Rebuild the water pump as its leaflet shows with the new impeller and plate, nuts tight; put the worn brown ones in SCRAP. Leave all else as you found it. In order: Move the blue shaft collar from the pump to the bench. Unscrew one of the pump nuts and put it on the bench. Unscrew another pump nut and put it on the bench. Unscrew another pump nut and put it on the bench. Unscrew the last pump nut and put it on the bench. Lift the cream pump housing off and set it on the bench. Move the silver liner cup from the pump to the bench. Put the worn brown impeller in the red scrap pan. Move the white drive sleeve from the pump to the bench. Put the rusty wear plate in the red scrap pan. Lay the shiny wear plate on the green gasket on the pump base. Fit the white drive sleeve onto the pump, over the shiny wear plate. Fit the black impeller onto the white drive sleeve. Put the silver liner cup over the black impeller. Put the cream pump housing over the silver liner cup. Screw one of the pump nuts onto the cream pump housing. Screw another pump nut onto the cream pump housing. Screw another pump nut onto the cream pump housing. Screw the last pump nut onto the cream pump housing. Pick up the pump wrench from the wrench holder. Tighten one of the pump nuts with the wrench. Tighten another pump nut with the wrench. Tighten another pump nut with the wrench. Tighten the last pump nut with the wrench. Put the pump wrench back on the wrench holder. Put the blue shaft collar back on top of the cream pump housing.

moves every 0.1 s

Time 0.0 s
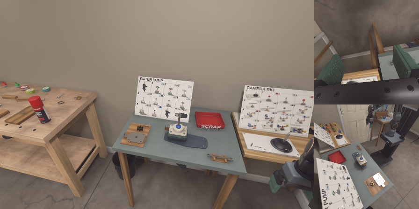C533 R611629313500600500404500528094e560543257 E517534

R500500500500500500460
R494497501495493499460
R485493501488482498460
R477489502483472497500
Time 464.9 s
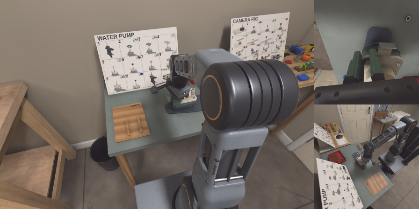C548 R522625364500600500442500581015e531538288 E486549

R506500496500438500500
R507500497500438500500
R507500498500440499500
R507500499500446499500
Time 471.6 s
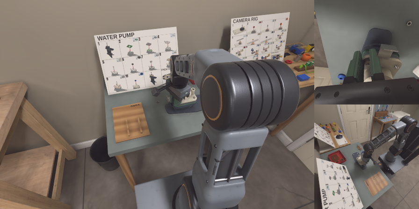C548 R522625363500600500433500574015e531538288 E486549

R506500496500438500500
R507500498500438500500
R507500499500443500500
R506500500500450499500
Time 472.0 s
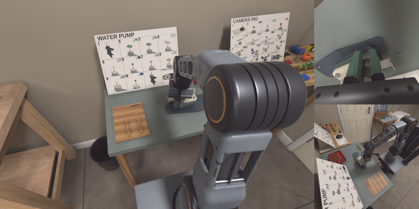C548 R525625362499600500400499497015e532537287 E486549

R504500501500464499485
R502500501500482500500
hold
hold
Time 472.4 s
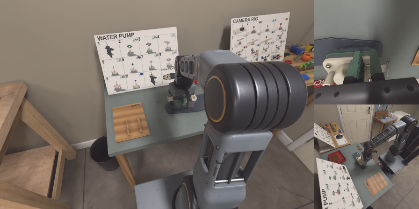C548 R526625362500600500407500464011e532537287 E486549

hold
hold
R498500500500513500500
R495500499500537500500
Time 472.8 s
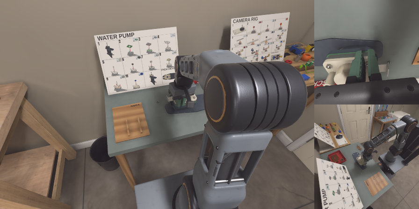C548 R526625362500600500404500471009e532537287 E486549

R493500500500555500500
R493500501500560500500
R493500503500561501500
R494500504500561501500
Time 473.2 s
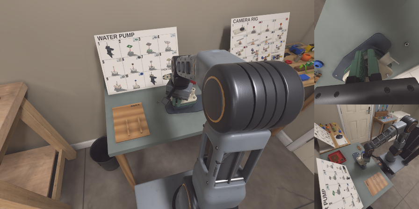C548 R523625363500600500414500551009e532538288 E486549

R495500506500561501500
R496500507500562500500
R498500507500558500500
R499500506500551500500
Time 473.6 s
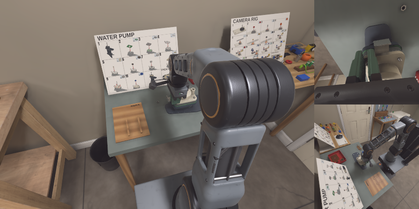C548 R521625365500600500483500599009e531538290 E486549

R500500504500536500510
R500500502500517500506
hold
hold
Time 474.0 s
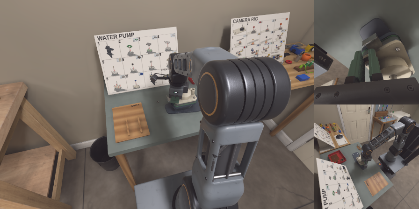C548 R521625366500600500516500599015e531539291 E486549

hold
hold
R500500498501487500500
R500500495501463500500
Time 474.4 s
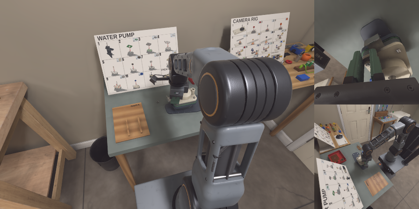C548 R521625366500600500502500600015e531538291 E486549

R501499493500446500500
R503499493499440500500
R505500494500438500500
R506500495500438500500
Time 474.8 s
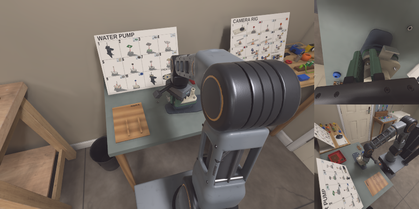C548 R523625363500600500425500566015e531538288 E486549

R506500496500439500500
R507500497500439500500
R507500499500443500500
R506500501500449500500
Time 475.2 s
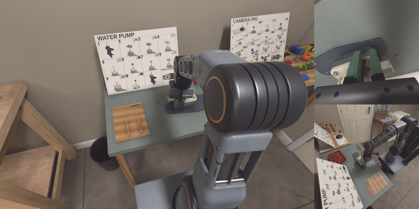C548 R525625362500600500401500488015e532537287 E486549

R504500501500464499485
R502500500500482499500
hold
hold
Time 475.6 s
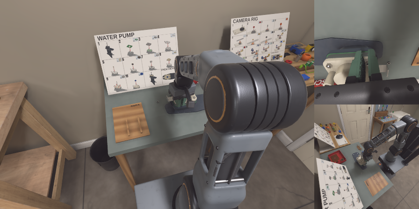C548 R526625362500600500407500464009e532537287 E486549

hold
hold
R498500500500511500500
R496500500500529500500
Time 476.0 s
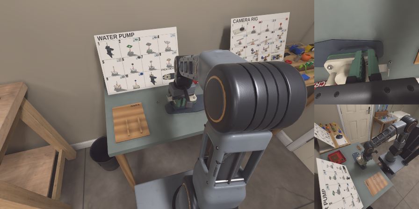C548 R526625362501600500403501475009e532537287 E486549

R496500500500532501500
R497500500500519501500
hold
hold
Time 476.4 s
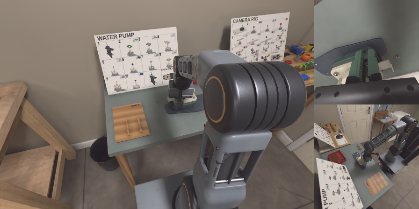C548 R525625362500600500400500498009e532537287 E486549

hold
R500500500500500500510
R500500500500500500509
hold
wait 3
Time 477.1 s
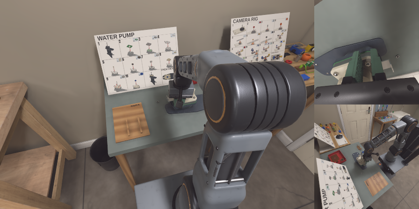C548 R525625362500600500400500498018e532537287 E486549

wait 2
R500495500
R499490500500501500508
R495484498500503500500
R488482498500506500500
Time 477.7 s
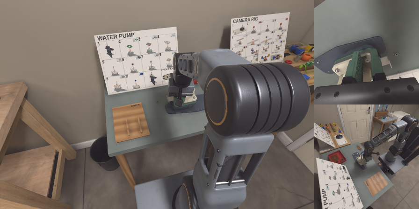C548 R524621362500600500400500500018e532537285 E486549

R478484503500514500500
R470489511500523500500
R464495519500532500500
R463501523500538500500
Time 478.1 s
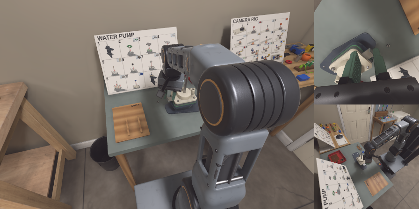C548 R513616366500600500405500531026e530538288 E486549

R467514525500541500500
R474527524500541501500
R481538523500541501500
R486542522500540501500
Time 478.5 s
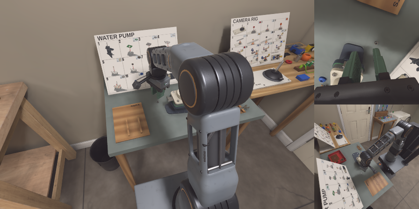C548 R501625376500600499438501579026e524543302 E486549

R490539519501534500500
R493530514501525500500
R496516507501514500500
hold
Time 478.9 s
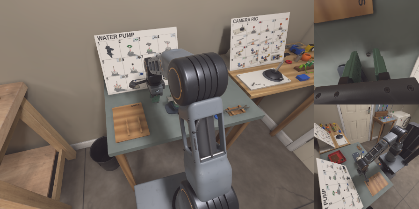C548 R498638382500600500472501596026e520549311 E486549

R500500500
hold
R501502501
R502508501
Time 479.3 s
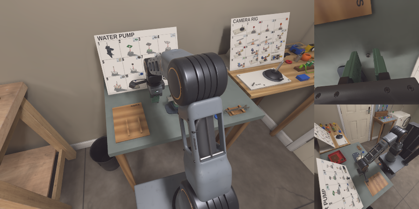C548 R498638382500600500472500596026e520549311 E486549

R504516501500499500500
R503518500
R501515500
R500508500
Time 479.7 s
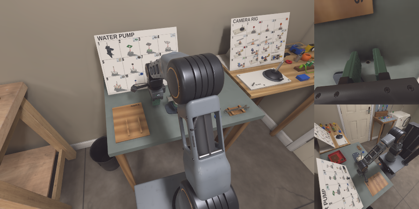C548 R499644382500600500471500596026e520551314 E486549

R500503500500500500474
hold
hold
hold
